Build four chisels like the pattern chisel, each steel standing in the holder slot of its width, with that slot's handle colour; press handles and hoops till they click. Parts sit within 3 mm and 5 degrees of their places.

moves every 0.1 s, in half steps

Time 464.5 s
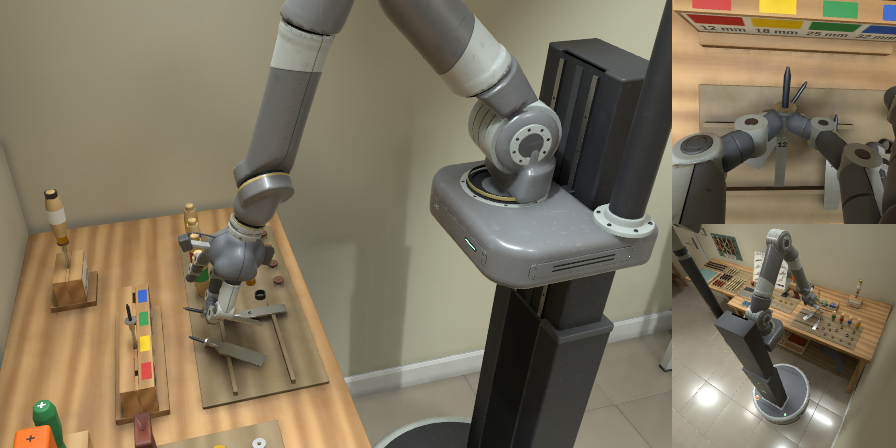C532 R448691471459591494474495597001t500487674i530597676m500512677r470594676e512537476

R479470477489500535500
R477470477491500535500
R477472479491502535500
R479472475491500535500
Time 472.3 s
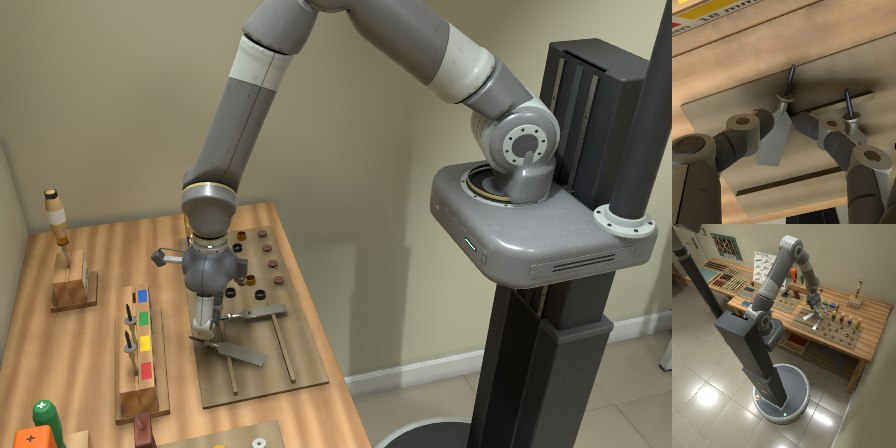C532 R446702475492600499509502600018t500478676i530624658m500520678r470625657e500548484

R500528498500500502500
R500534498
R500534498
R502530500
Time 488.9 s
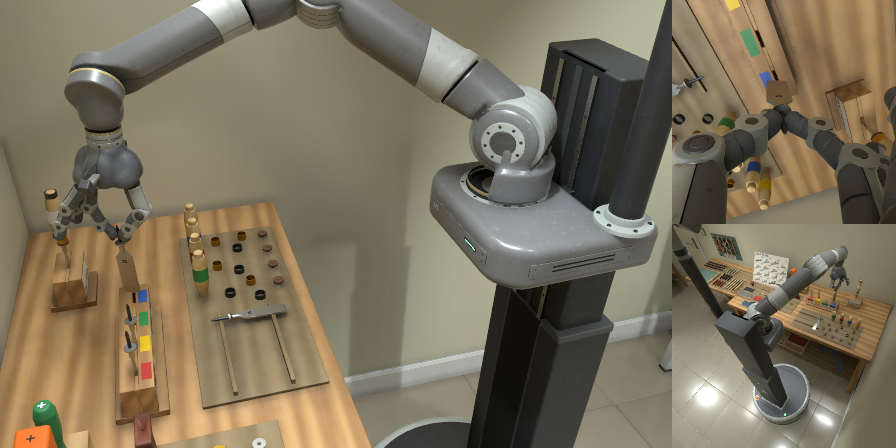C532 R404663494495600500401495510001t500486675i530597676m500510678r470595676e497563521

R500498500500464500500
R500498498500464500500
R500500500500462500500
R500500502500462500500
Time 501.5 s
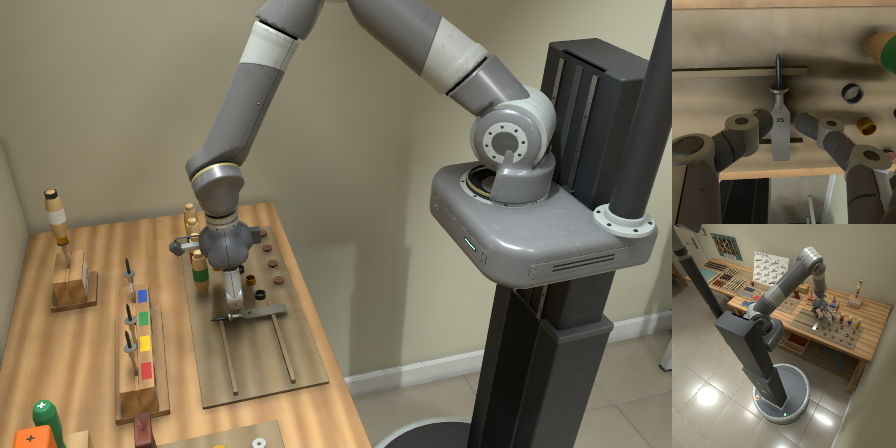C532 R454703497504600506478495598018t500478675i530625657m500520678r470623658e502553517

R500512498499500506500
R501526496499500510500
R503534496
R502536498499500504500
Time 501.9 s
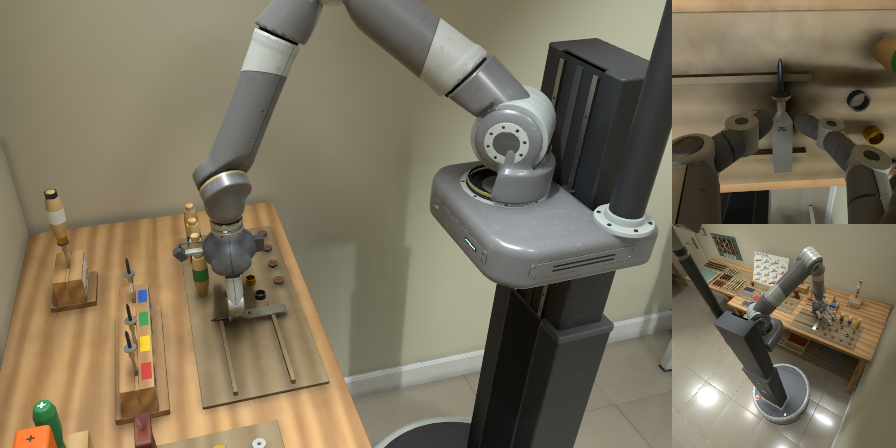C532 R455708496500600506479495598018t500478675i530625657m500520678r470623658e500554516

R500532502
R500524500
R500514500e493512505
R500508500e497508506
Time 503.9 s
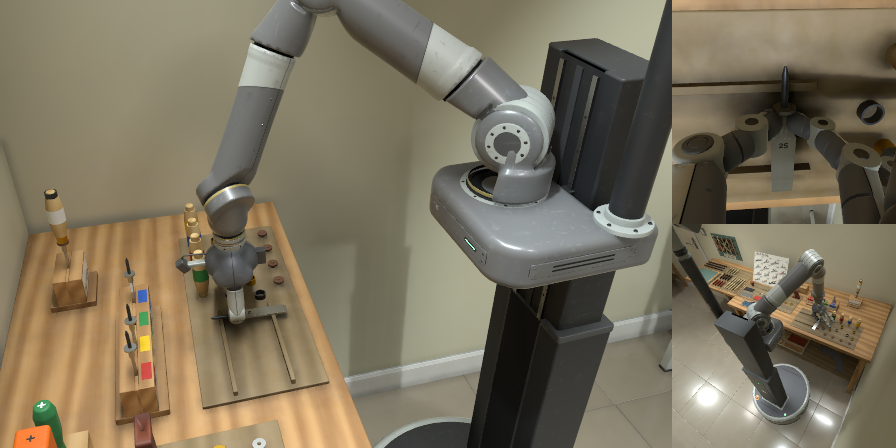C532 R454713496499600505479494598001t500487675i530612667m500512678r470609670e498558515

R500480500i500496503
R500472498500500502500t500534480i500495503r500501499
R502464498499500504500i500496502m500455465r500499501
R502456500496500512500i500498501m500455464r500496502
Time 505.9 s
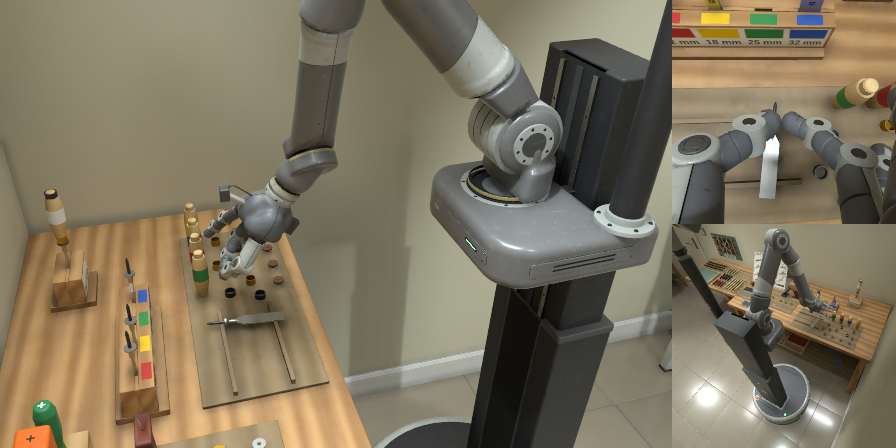C532 R452683495439579490480497598000t500485674i530600674m500508677r470601673e513536474

R473478490491498537500t500528484i500505497m500460471r500504497
R473480488491500537500t500523487i500495502m500467477r500496502
R472484486491500535500t500516491i500491504m500475484r500492505
R470486486491498535500t500510495i500491504m500483490r500491504
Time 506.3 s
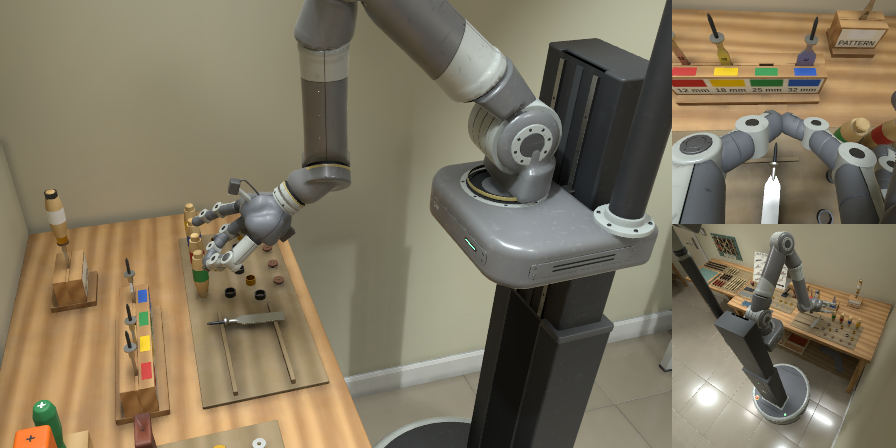C532 R445678492421559485480497598000t500488673i530600674m500505675r470602673e507542476

R468486485491498537500t500504498i500491504m500491496r500491504
R466488485489500537500t500498500i500491504m500500499r500491504e447560533
R464490485489500537500t500495501m500505502r500493503e448564537
R462492481489498537500i500505498m500505502r500504498e451568546
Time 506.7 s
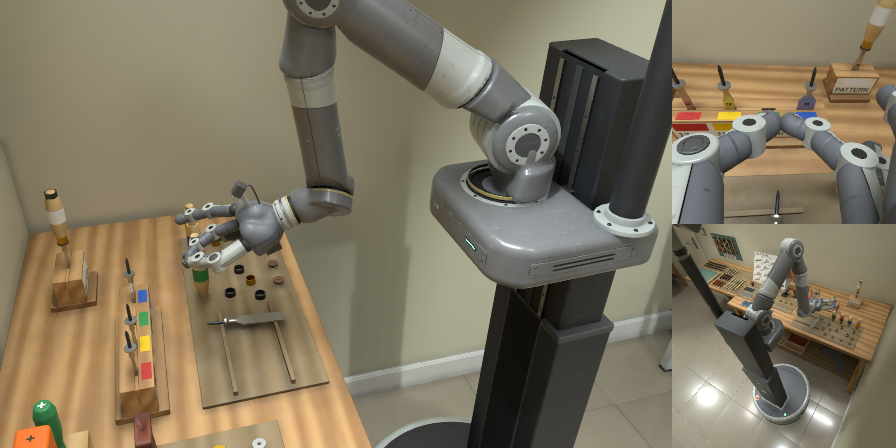C532 R437674489408535482480498598000t500485673i530590678m500507676r470591678e496553482

R460492480489498537500t500498501i500513494m500501501r500512494
R456492482489498537500t500515493i500516493m500478487r500516492
R452494479491498537500t500529485i500509495m500459471r500509495
R441500473492500527500t500531481i500499501m500458466r500499500e472560524
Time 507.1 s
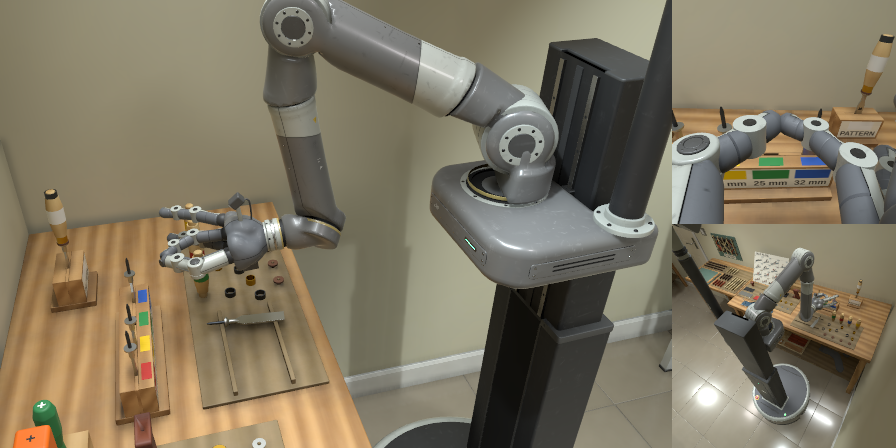C532 R428672484403508479479499598000t500487672i530604672m500504674r470604671e488568493

R426504467494500513500t500524486i500491504m500466475r500491504e484536486
R430510468497498506500t500518489m500472481e490522472
R447518474t500512493i500491504m500479487r500491504e490522472
R471516488t500506496i500491504m500487493r500491504e494514487
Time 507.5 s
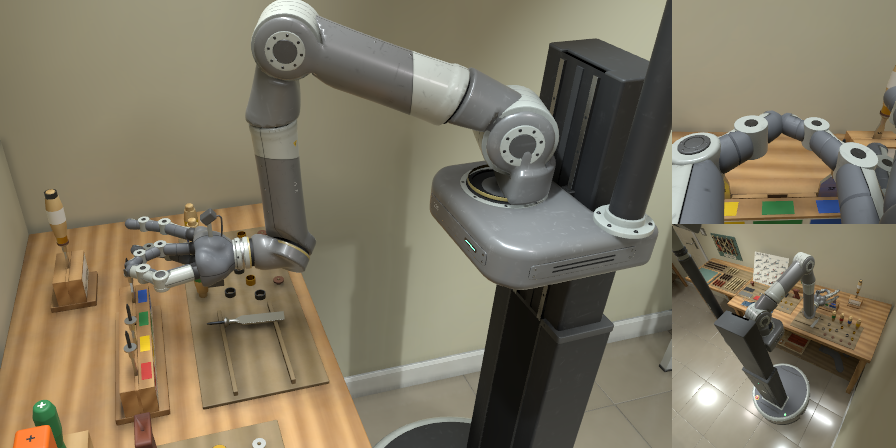C532 R414674478402501478478499598000t500488672i530595676m500504674r470595675e485575489

R489506494t500501499i500491504m500496498r500491504e499504496
Rt500495501i500491503m500505502r500491503
Rt500494502i500499500m500508504r500499501
Ri500511496m500507503r500511496
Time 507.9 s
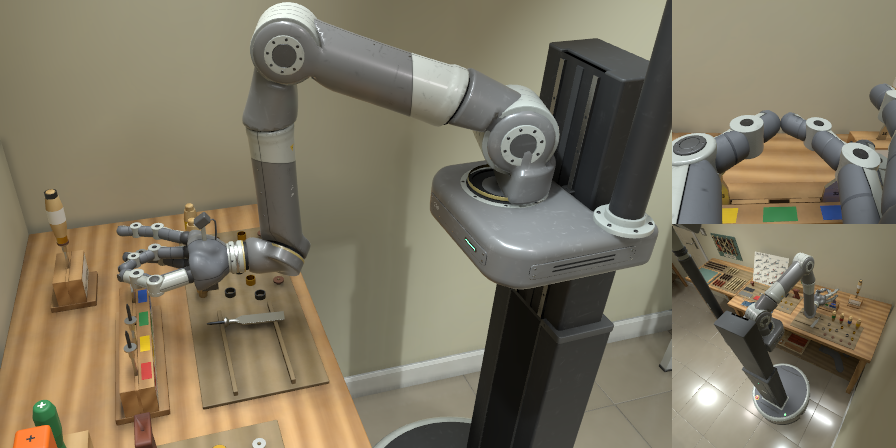C532 R412674478402501478478500598001t500483672i530586680m500508676r470586679e485575488

Rt500508497i500518492m500488494r500518492
Rt500524488i500515493m500465477r500515493
Rt500534481i500506497m500454464r500506497
Rt500528484i500494503m500462471r500494503
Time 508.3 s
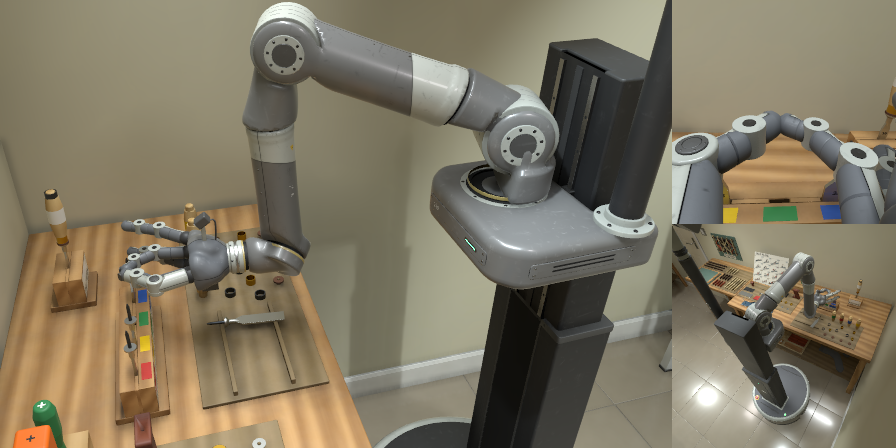C532 R412674478402501478478500598000t500487671i530603672m500504673r470603672e485575488

Rt500521488i500491504m500469478r500491504
Rt500515491i500491504m500475484r500491504
Rt500510495i500491504m500483490r500491504
Rt500504497i500491503m500491495r500491504
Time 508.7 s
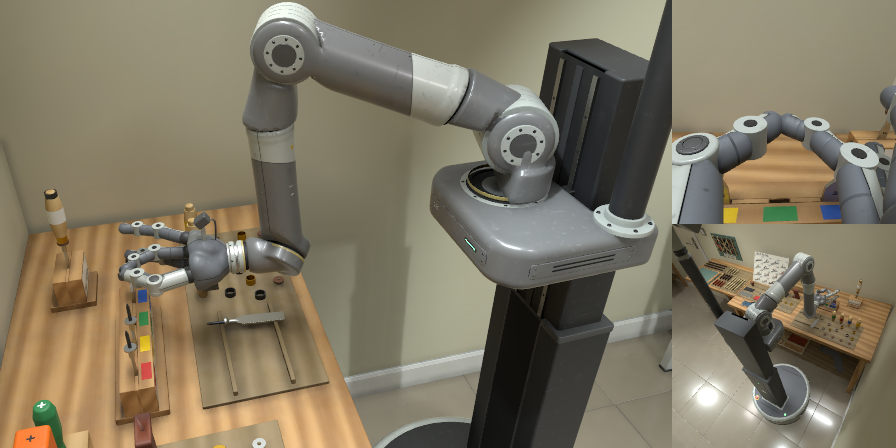C532 R412674478402501478478500598000t500487671i530594677m500504673r470594676e485575488

Rt500499500i500491503m500499500r500491503
Rt500493502i500491503m500507504r500492503
Ri500505498m500508504r500505498
Ri500515494m500506503r500515494
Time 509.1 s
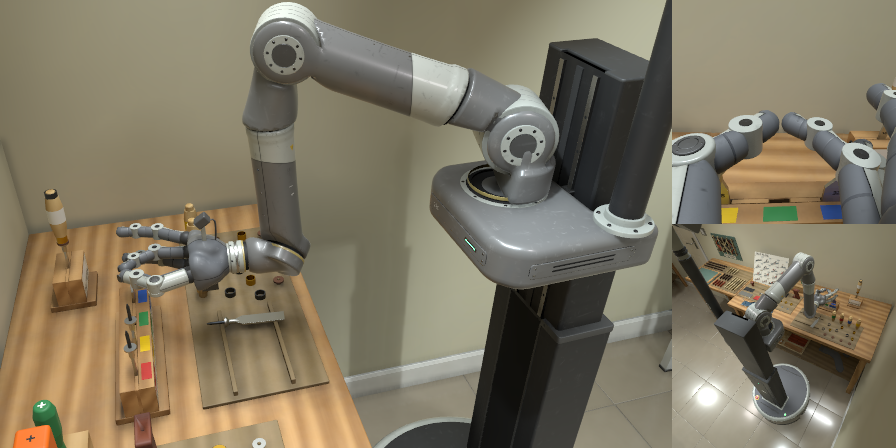C532 R412674478402501478478500598004t500482672i530584680m500510676r470585680e485575488

Rt500512496i500521491m500482491r500520491
Rt500527487m500461474
Rt500534481i500504498m500455464r500504498
Rt500525486i500491504m500465474r500491504
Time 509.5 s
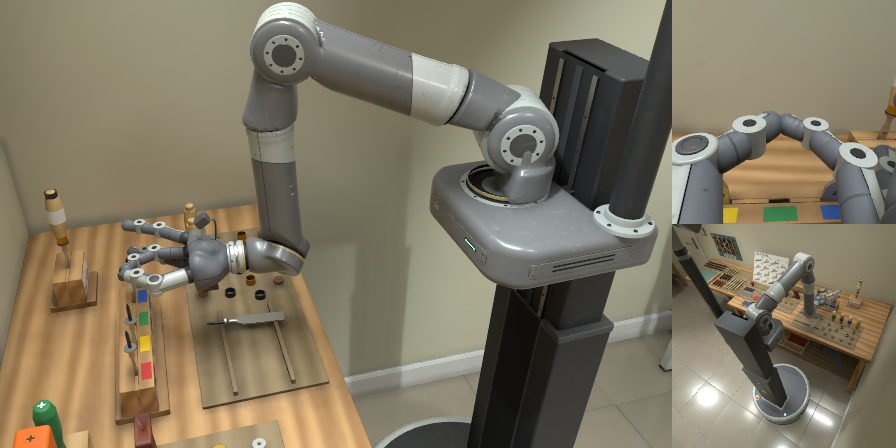C532 R412674478402501478478500598000t500487671i530603672m500503673r470603672e485575488

Rt500519490i500491504m500472481r500491504
Rt500513493i500491504m500479487r500491504
Rt500507496i500491504m500487492r500491504
Rt500501499i500491503m500495497r500491503
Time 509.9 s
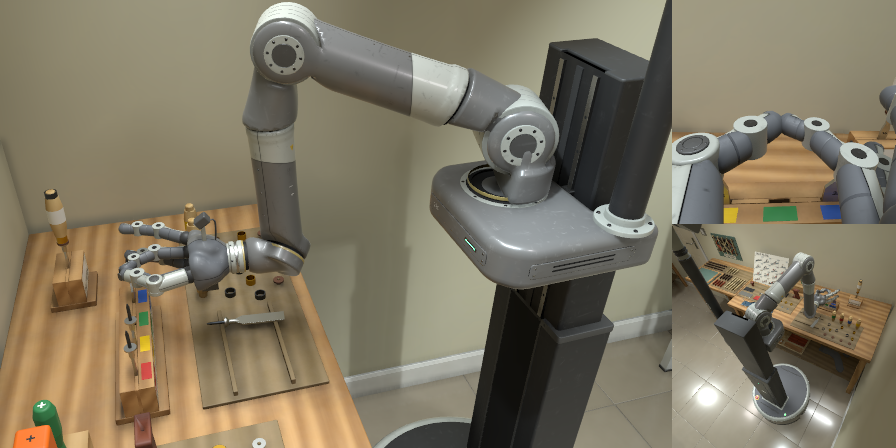C532 R412674478402501478478500598000t500487671i530592677m500505674r470592677e485575488

Rt500496501i500491503m500503502r500491503
Rt500493502i500498501m500508504r500498501
Rt500494502i500510496r500510496
Rt500499501i500517493m500501501r500517493
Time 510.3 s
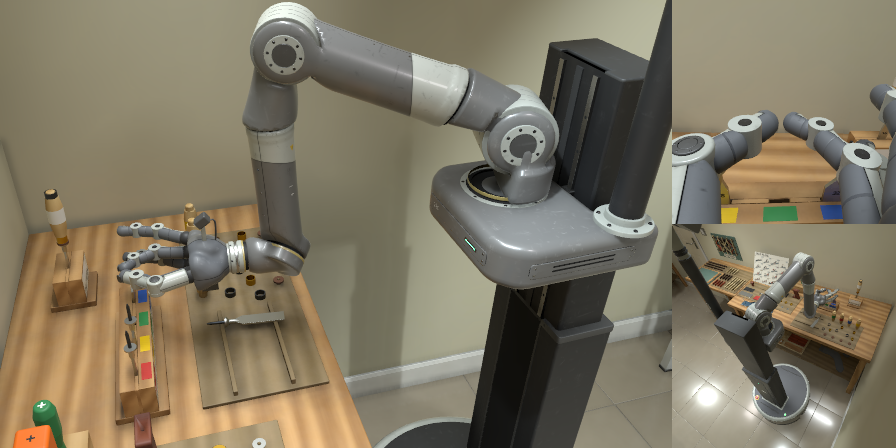C532 R412674478402501478478500598003t500483672i530586679m500510676r470586679e485575488

Rt500516494i500518492m500476487r500518492
Rt500530485i500510495m500457470r500510495
Rt500532482i500501500m500458466r500501500
Rt500524486i500491504m500466475r500491504
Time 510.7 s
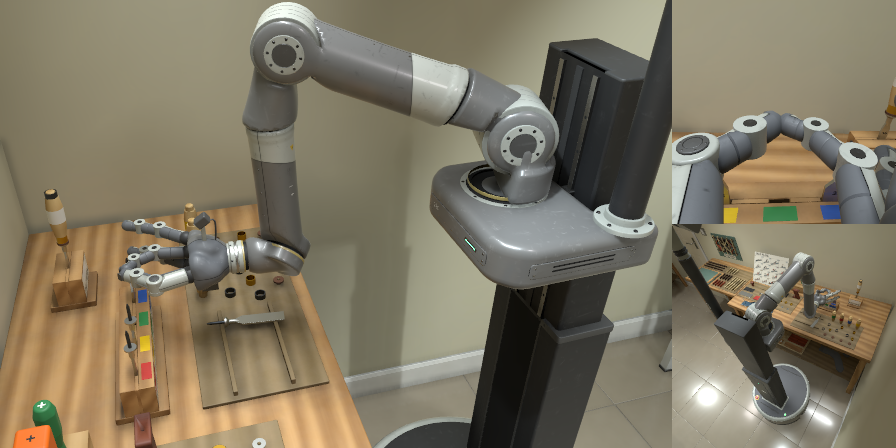C532 R412674478402501478478500598000t500488671i530604672m500504673r470604672e485575488

Rt500518490m500472482
Rt500512493i500491504m500480487r500491504
Rt500507496i500491504m500487493r500491504
Rt500501499i500491503m500496498r500491504
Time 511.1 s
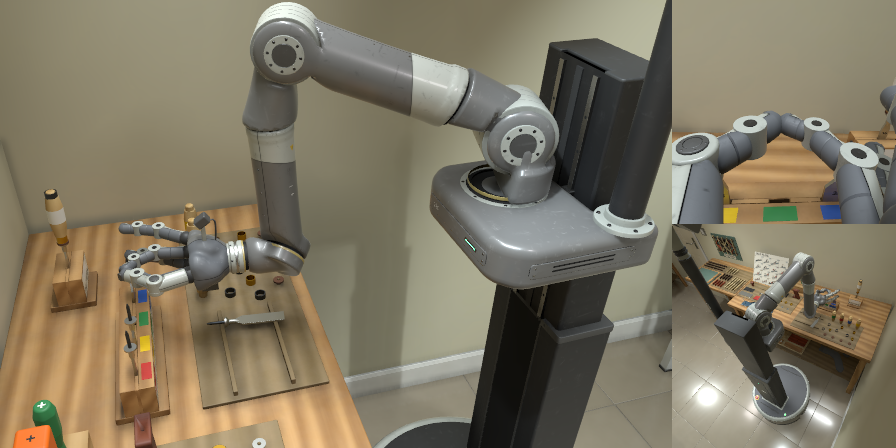C532 R412674478402501478478500598000t500487671i530594676m500504674r470594677e485575488

Rt500496501i500491503m500504502r500491503
Rt500493502i500498501m500508504r500498500
Ri500510496r500510496
Rt500505499i500518492m500492497r500519492
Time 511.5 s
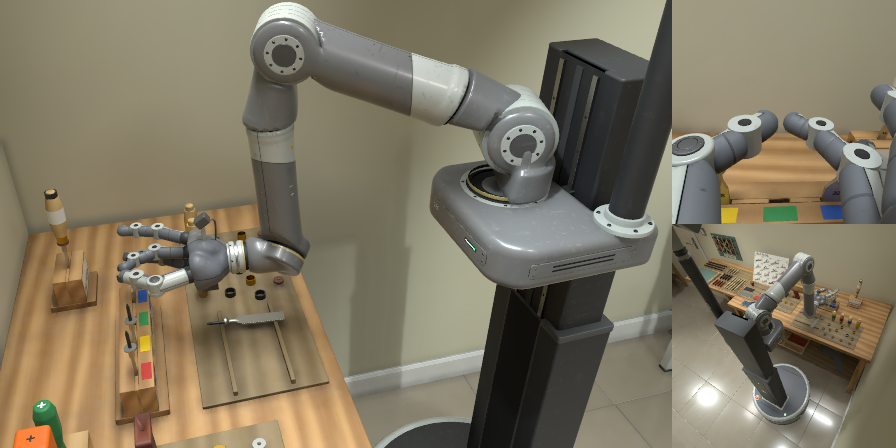C532 R412674478402501478478500598004t500482672i530586679m500510676r470586679e485575488

Rt500522491i500517492m500469481r500517492
Rt500534481i500508496m500454464r500507496
Rt500528484i500494503m500463471r500494503
Rt500521488m500469478r500491504
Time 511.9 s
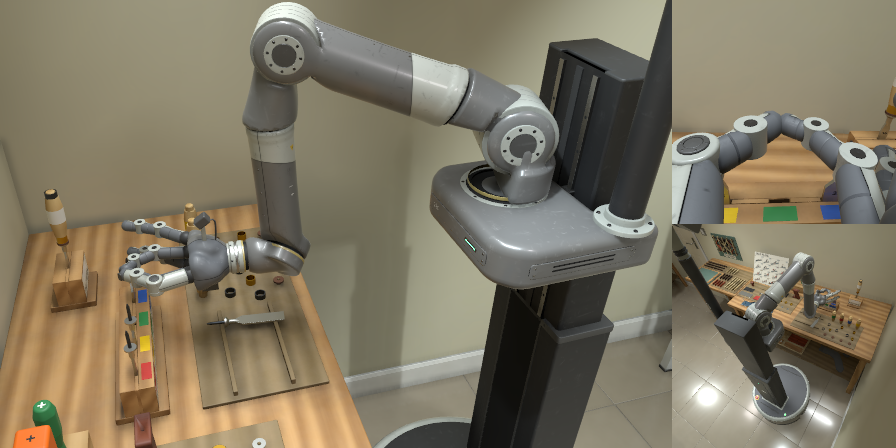C532 R412674478402501478478500598000t500488671i530602673m500504673r470602673e485575488

Rt500515492i500491504m500476485r500491504
Rt500509495i500491504m500484490r500491504
Rt500504497i500491504m500492495r500491503
Rt500498500i500491503m500500499r500491503
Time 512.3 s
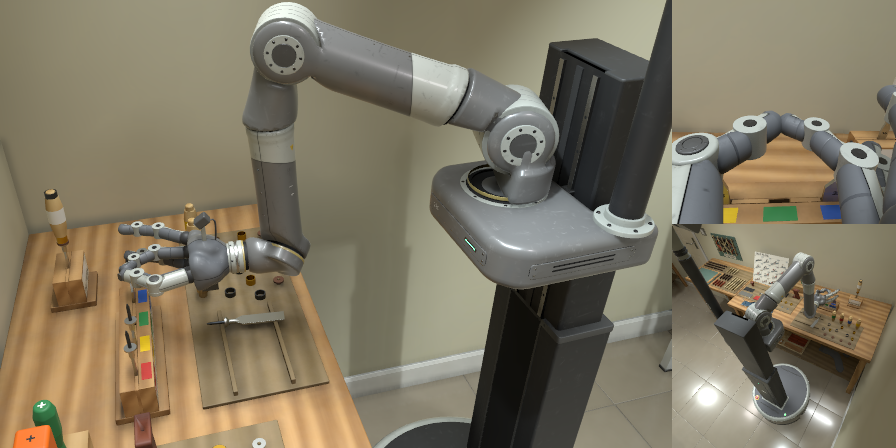C532 R412674478402501478478500598000t500487671i530591677m500504674r470591677e485575488

Rt500493502i500491503m500508504r500492503
Ri500506498r500506498
Rt500500501i500516494m500500501r500516494
Rt500517493i500520491m500475486r500520492
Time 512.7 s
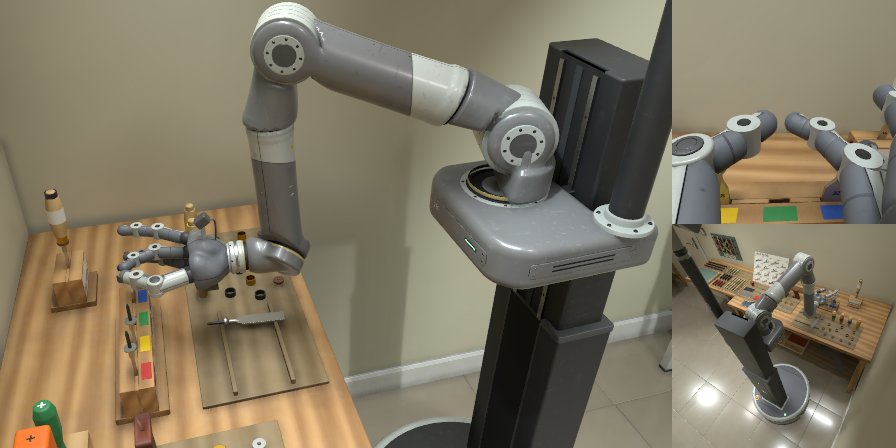C532 R412674478402501478478500598005t500482673i530592677m500511677r470592677e485575488

Rt500531484i500512494m500457469r500512494
Rt500530482i500499500m500460468r500499500
Rt500523487i500491504m500467476r500491504
Rt500517491m500474483r500491504
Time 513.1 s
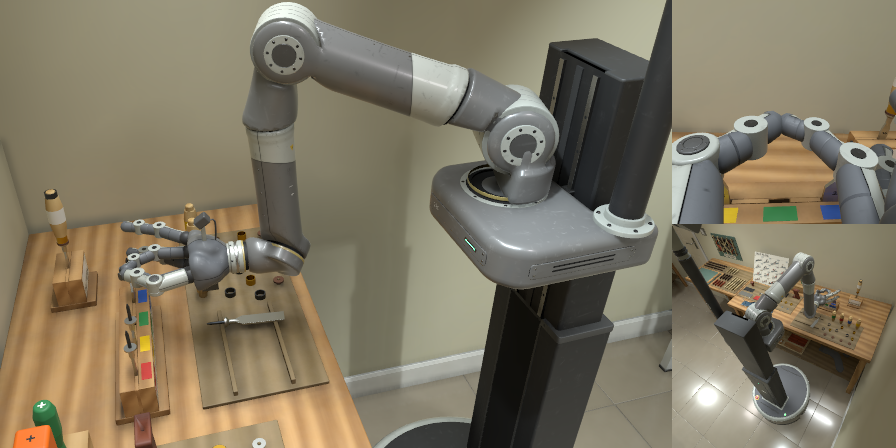C532 R412674478402501478478500598000t500488671i530598674m500504673r470599674e485575488

Rt500511494i500491504m500481489r500491504
Rt500505497i500491504m500489494r500491504
Rt500499500i500491503m500497499r500491503
Rt500495502i500491503m500506503r500491503
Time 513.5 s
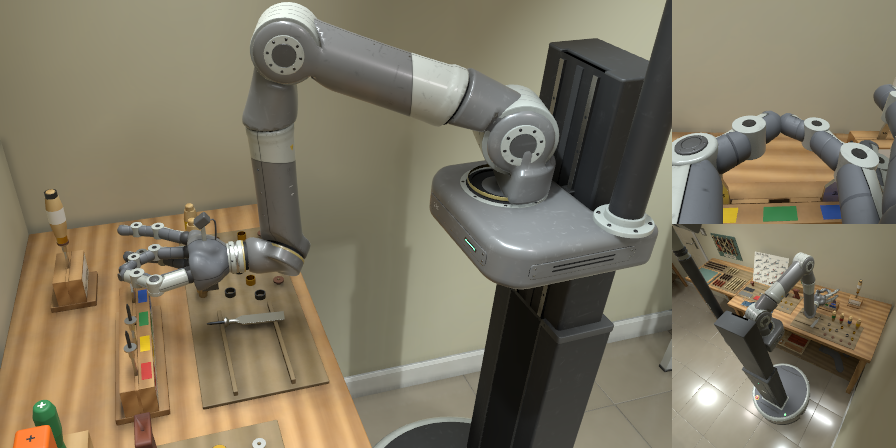C532 R412674478402501478478500598000t500486671i530587679m500505674r470587679e485575488

Rt500494502i500502499m500508504r500502499
Rt500497501i500514495m500505502r500514495
Rt500514494i500520492m500479488r500520492
Rt500528485i500514494m500459471r500514494
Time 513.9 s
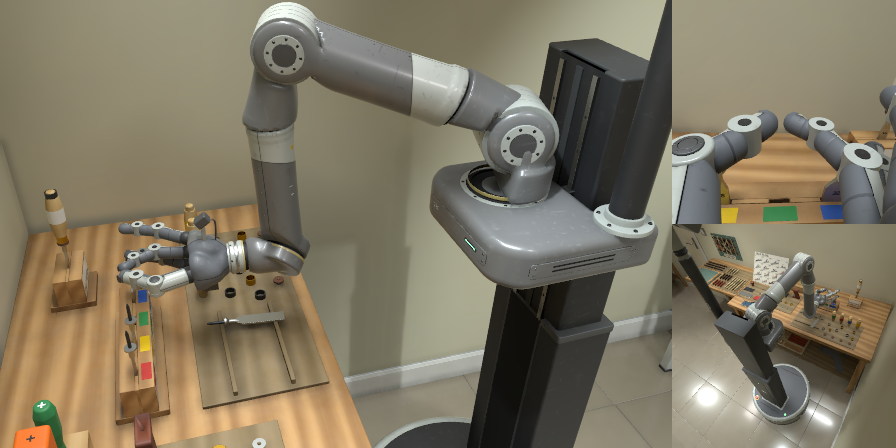C532 R412674478402501478478500598004t500482673i530594677m500510676r470594677e485575488

Rt500531482i500502499m500459467r500502499
Rt500523487i500492504m500467476r500493503
Rt500517491m500474483r500491504
Rt500511494i500491504m500481489r500491504
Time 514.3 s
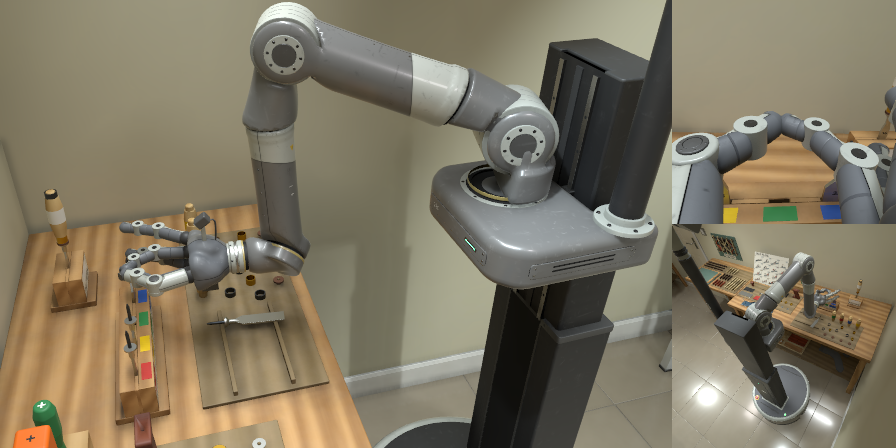C532 R412675478402501478478500598000t500488671i530596676m500504673r470596676e485575488

Rt500505497i500491504m500489494r500491504
Rt500500499i500491503m500497499r500491503
Rt500495502i500491503m500505503r500491503
Rt500494502i500501499m500508504r500501499
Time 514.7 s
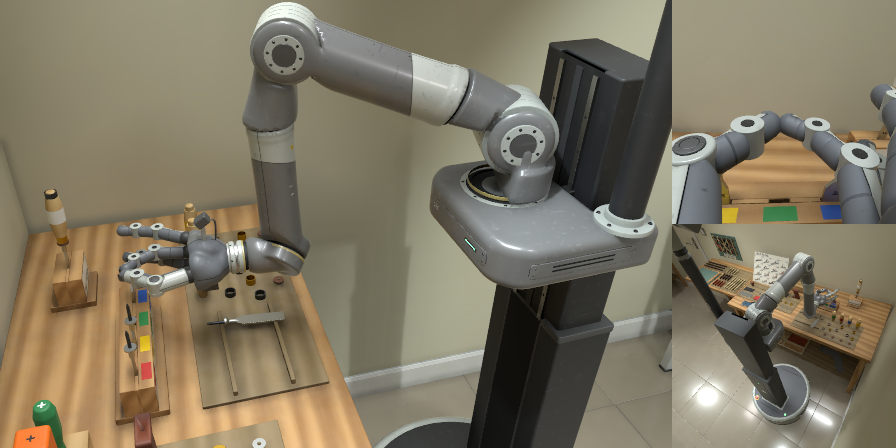C532 R412674478402501478478500598000t500485671i530585680m500506674r470585680e485575488

Rt500497502i500513495m500505503r500513495
Rt500514495i500519492m500480489r500519492
Rt500528485m500459471
Rt500531482i500502498m500458467r500502499
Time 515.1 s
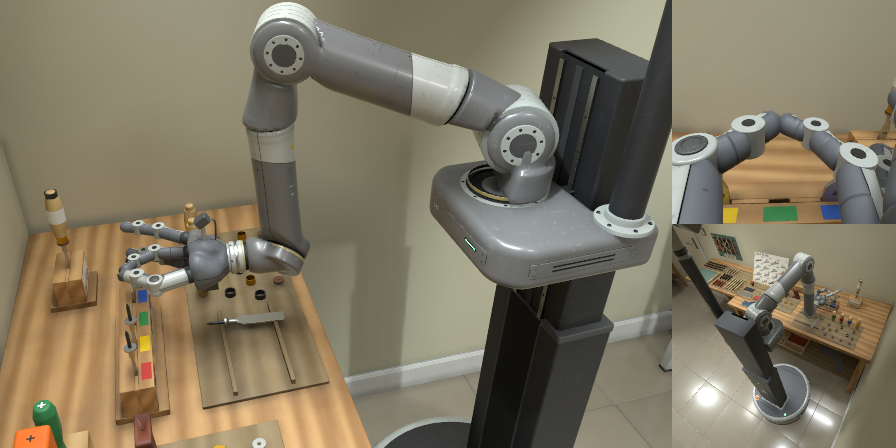C532 R412674478402501478478500598000t500487671i530601673m500504673r470601673e485575488

Rt500523487i500493503m500467476r500492504
Rt500517491i500491504m500474483
Rt500511494i500491504m500481489r500491504
Rt500506497i500491504m500489494r500491504
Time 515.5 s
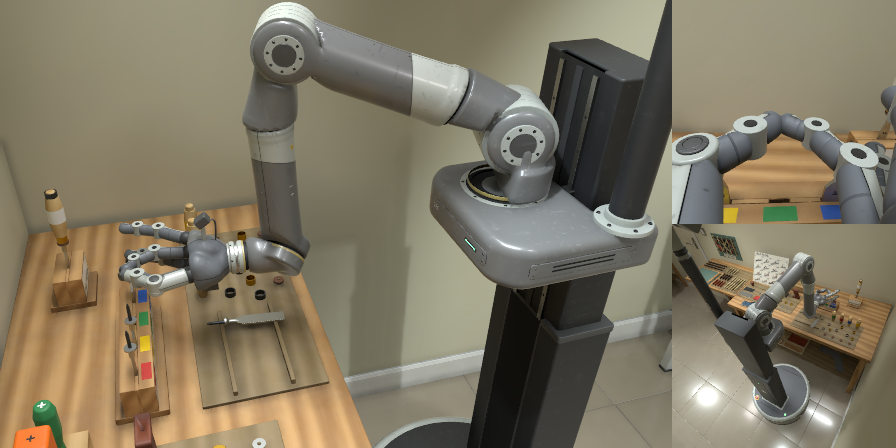C532 R412675478402501478478500598000t500487671i530593677m500504673r470593677e485575488

Rt500500499i500491503m500497498r500491503
R502500500t500497501i500492503m500503501r500492503
R516498504500502498500t500495502i500503499m500506503r500503499
R533494509501502494500t500490502i500521491m500514504r500517492
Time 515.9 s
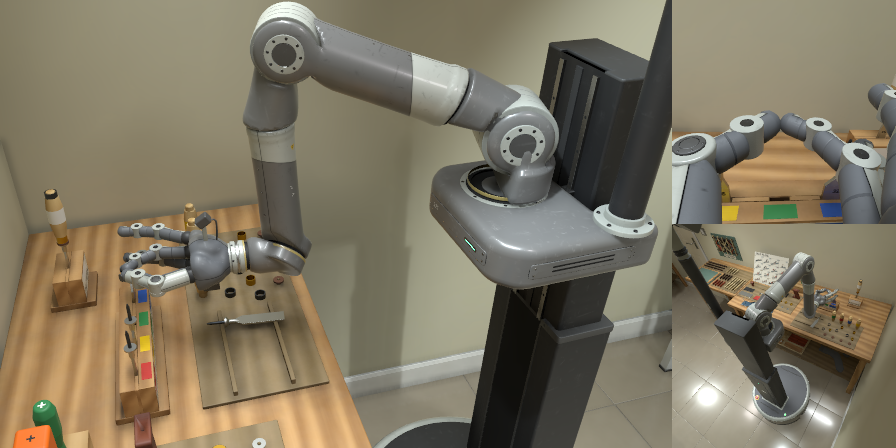C532 R413675478402501479479500598000t500485672i530584680m500506674r470585681e485575489

R545490510504500486500t500488503i500529485m500517504r500530484
R551488509506500475500t500491503i500530481m500514503e531430468
R551486509506502469500t500496502i500521485m500507501r500520487e543416456
R551488509507502467500t500500501m500501500r500514489e551416457
